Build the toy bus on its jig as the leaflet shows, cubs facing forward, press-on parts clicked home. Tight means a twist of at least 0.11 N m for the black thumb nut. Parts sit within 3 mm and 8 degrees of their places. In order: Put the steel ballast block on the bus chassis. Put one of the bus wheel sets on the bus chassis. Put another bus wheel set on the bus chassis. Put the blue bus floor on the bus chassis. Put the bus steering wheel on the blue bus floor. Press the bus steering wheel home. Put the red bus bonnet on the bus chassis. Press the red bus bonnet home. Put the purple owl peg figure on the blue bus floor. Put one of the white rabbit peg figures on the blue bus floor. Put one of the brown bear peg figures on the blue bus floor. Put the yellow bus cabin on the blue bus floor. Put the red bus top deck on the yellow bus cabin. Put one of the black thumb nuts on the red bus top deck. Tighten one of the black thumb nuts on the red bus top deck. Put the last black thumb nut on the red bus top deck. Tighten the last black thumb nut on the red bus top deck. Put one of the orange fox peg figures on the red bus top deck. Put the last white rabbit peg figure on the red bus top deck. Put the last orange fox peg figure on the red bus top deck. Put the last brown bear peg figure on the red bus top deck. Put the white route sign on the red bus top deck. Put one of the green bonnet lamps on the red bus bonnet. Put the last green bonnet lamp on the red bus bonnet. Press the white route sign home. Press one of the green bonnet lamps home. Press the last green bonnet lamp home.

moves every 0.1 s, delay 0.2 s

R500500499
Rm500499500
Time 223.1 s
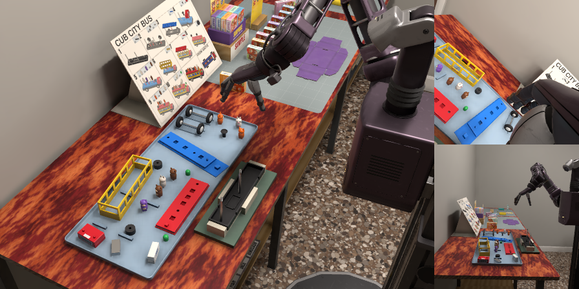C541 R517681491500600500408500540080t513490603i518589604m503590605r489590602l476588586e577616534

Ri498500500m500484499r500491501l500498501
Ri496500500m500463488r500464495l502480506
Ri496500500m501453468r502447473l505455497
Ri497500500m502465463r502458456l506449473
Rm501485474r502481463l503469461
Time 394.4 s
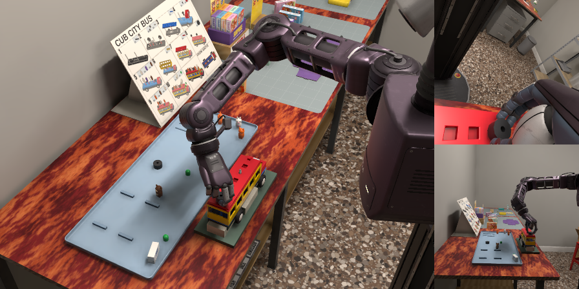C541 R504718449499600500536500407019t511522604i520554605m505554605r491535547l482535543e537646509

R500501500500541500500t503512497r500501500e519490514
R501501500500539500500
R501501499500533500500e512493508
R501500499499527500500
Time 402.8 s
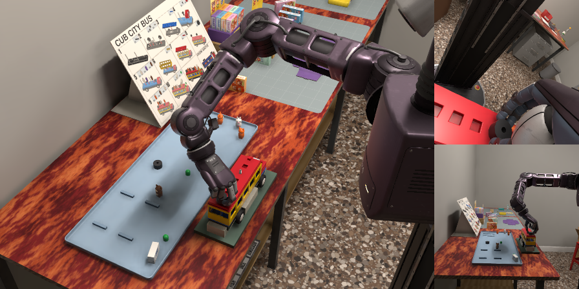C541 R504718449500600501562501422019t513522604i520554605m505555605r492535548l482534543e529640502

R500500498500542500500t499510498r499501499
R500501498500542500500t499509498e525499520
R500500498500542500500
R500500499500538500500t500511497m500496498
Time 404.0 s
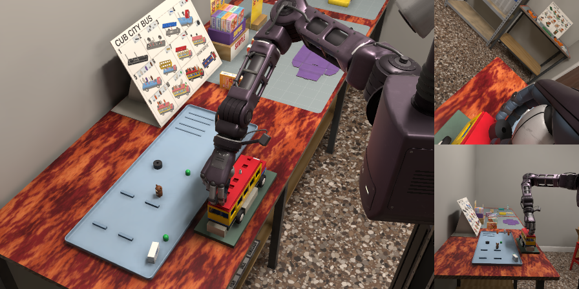C541 R504718449500600500455500411019t512522604i520553605m505555605r491536547l482535543e545639516

R500500499501537500500
R499500499501541500500
R499500499500543501500
R499500500500543501500
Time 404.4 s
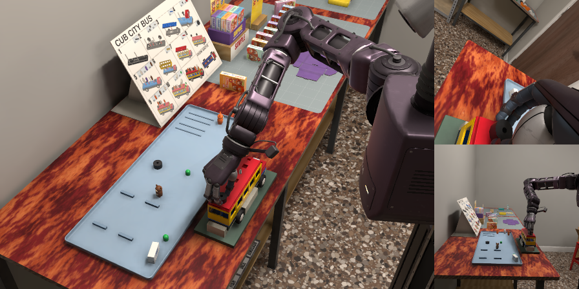C541 R504718449501600501417501444019t511522604i520553605m505555605r491536547l482535543e551650518

R500500500500543501500e484520485
R500500499500540500500
R500500499500527500500
hold
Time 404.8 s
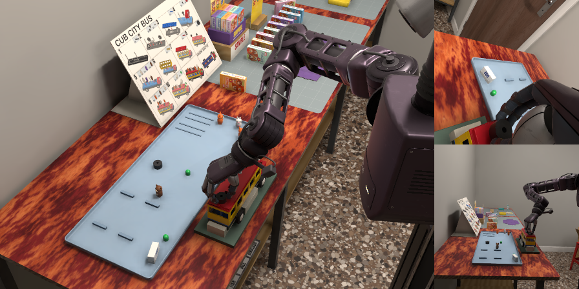C541 R504718449500600500400500497019t511523604i520553605m505555605r491536547l482535543e546658513

Rt503512497m500494498
hold
hold
hold
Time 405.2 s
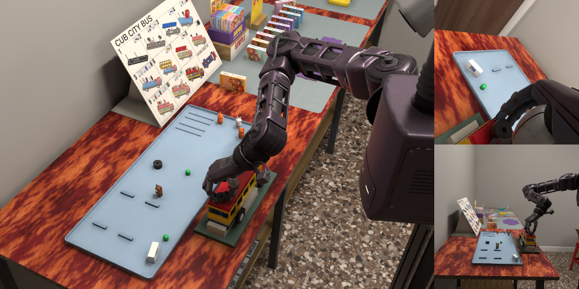C541 R504718449500600500400500508019t512523604i520553605m505555605r491536547l482535543e545660512

R501500499500501500500
R500501499
hold
hold
Rt502509498i499496499m500495498
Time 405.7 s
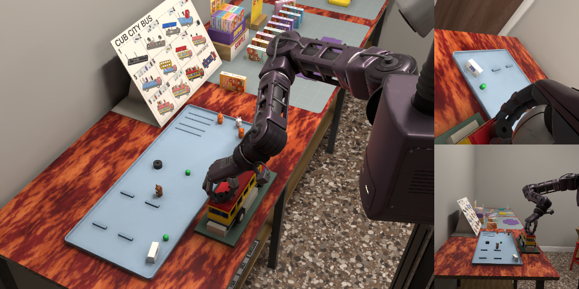C541 R504718449500600500400500509019t512523604i520553605m505555605r491536547l482535543e544660512

Rt501503500i500499500m500498500
Rt500499500i500501500m500501500
Rt500497500i500503500m500503500
Rt500495500i500505500m500505500
Rt501495500i500508500m500506500r500500501l500500501
Rt501498500i500505500m500504500r500498505l500499505
Rm500501500r500499504l500499504
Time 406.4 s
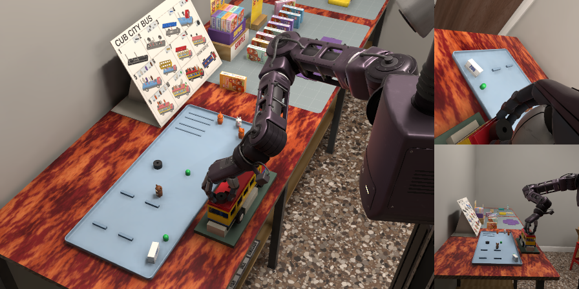C541 R504719449500600500400500509027t512518605i521558605m505559605r491536547l482535543e544660512

R501500499500496500500l500499502
R501499499500479500500r500500502l501500501
R501498499501460500500i499500500l501500501
R501498500500448500500e520471518
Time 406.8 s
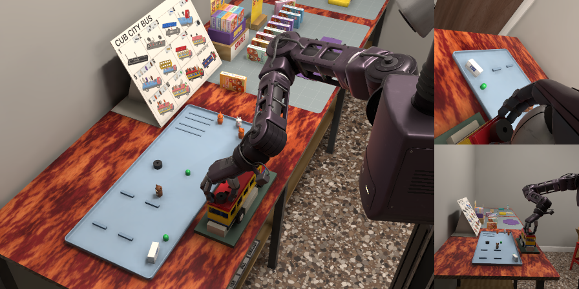C541 R504719449500600500400500504031t512517605i521561605m505561605r491535551l481533547e546659513

R501499499500446500500r500500502l500500501
R500499499499453500500l500500501
R499499499499462500500l500500501
R499499499499470500500r500500501
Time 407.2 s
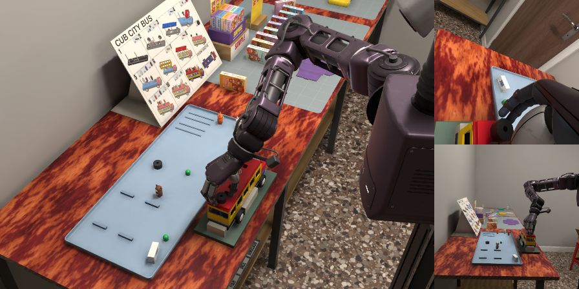C541 R504719449500600501419501441031t513517605i520561605m505561605r491534554l482533548e551648518

R500499499500474501500l501500501e490482496
R500499499501477501500e493494496
R500499499501476500500
R501500499500473499500l500499501
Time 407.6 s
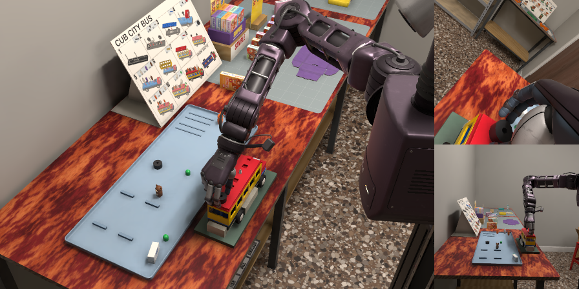C541 R504718449500600500449500414031t513517605i520561605m505561605r491534555l482533549e547642517

R501500499500469500500
R501500499500460500500
R501499499500451500500
R501499498499445500500
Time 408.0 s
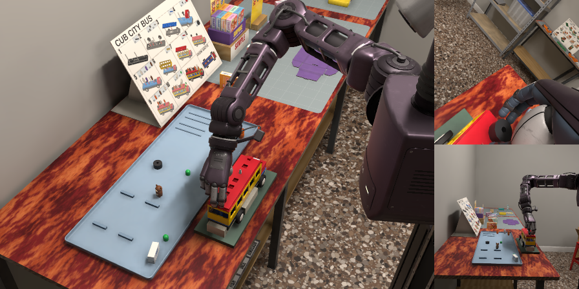C541 R504718449500600501478501402031t513517605i520561605m505561605r491534555l482533550e545642515

R501499498499444500500e468507473
R501500499500444500500
R501500499501445500500e465489465
R501500499501445500500e463480459
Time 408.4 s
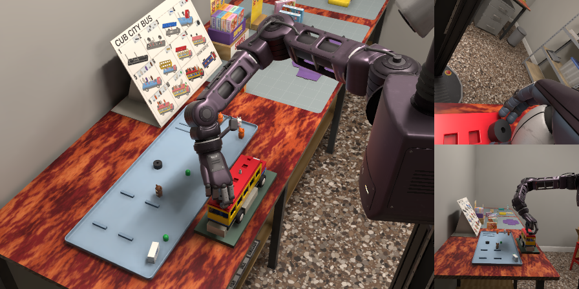C541 R504718449500600499554500416031t513517605i520561605m505561605r491534555l482532550e532647505

R500499500501444500500e464471455
R500499500501444500500e470473453
R500499500500445501500e475473454
R501500500500445500500e482479460
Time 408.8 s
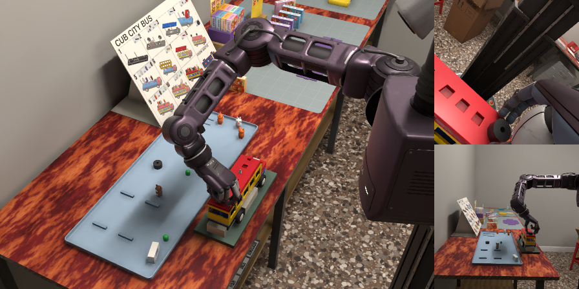C541 R504718449500600500597500475031t513517605i520561605m505561605r491534555l482532550e519639488

R501499500500448500500e487482466
R501499499501466500500
R501499499501485501500
hold
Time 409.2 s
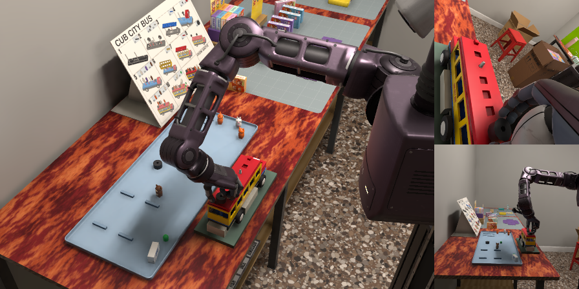C541 R504718449500600499592500538031t513517605i520561605m505561605r491534555l482532550e514633477

R500500500500500500500
hold
hold
hold
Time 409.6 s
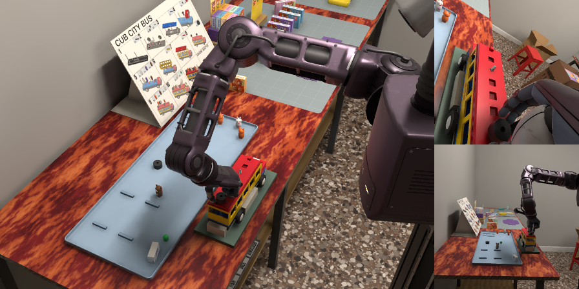C541 R504718450500600500586500551031t513517605i520561605m505561605r491534555l482532550e514632475

Rt500505500i500495500m500495500
hold
Rt500505500i500495500m500495500
Rt500505500i500495500m500495500
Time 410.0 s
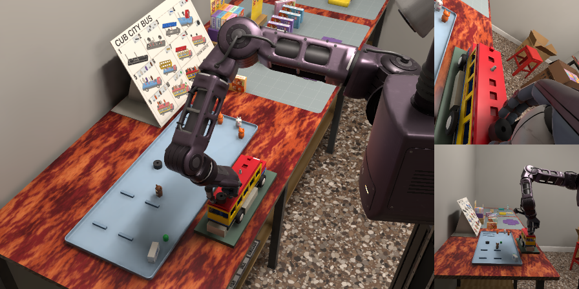C541 R504718449500600500586500550027t513519605i520559605m505559605r491534555l482532550e514632475

Rt500500499i500495500m500495500
Rt500502499i500499499m500499499
Rt501507498i500498499m500498498l500501499
Rt501513497i499496498m500496498r500500498l501500498
R501499498500509500500t501513497i499495499m500495498l501500498
R502499499500524500500r500500498l501500498
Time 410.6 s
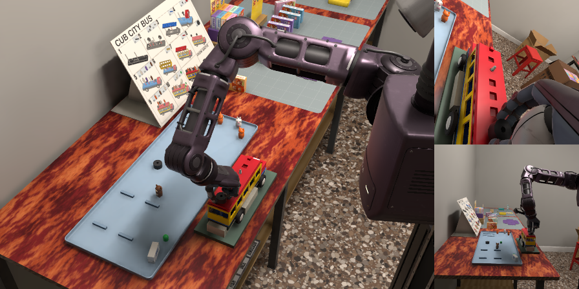C541 R504718449500600500586500550020t513522604i520555605m505555605r491534555l482533550e514632475

R502499499500537501500i499494498r500500498l501500498e507504519
R502499499500542500500i499494498r500500498l501500498
R501499499500542500500r500500498l500500498e510501522
R501499498500542500500
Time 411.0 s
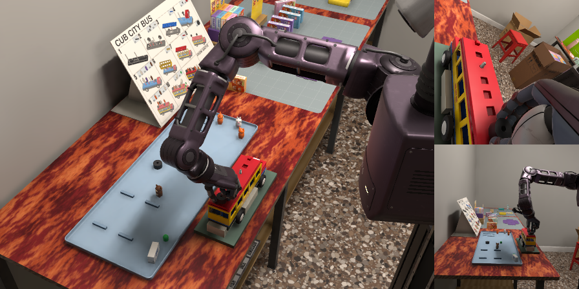C541 R504718449499600500598501518019t512523604i520555605m505555605r491534552l483533547e516633481

R501499498500542500500r500500498l500500498e516507530
R502500498500542500500e521514536
R501500498499542500500e525519539
R501499498500542500500r500501498l500501499
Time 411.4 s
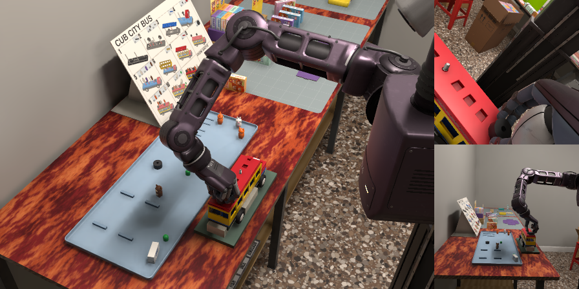C541 R504718449500600500592500461019t513523604i520555605m506555605r492534550l482533545e522636492

R501500499500542500500
R501500498500542500500
R501500498500542500500
R501499498500542500500r500501499l500501499
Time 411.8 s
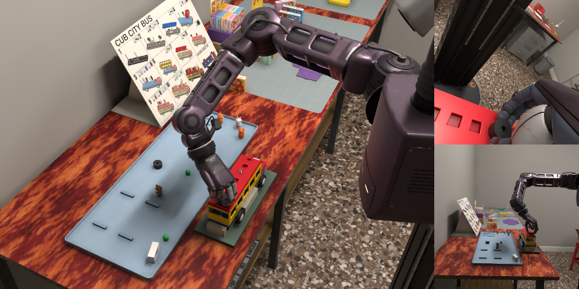C541 R504719449500600500556500417019t513523604i520555605m506555605r492535548l482534544e531639504

R501499498500542500500
R501500498500542501500e527506522
R501499498500538501500
R500499499499529500500
